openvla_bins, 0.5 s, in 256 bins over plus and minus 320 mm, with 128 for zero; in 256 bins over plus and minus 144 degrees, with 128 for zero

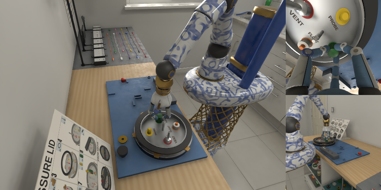R 79 99 762, -3 77 64, -66 -50 57, 23, tips 0 -20 146, 18 1 145, -12 17 145. Base. Camera 639, 3 -76 -64

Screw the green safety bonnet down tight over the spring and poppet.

128 123 124 128 128 128 58 128 123 129 134 129 129 124 133 130 128 128 128
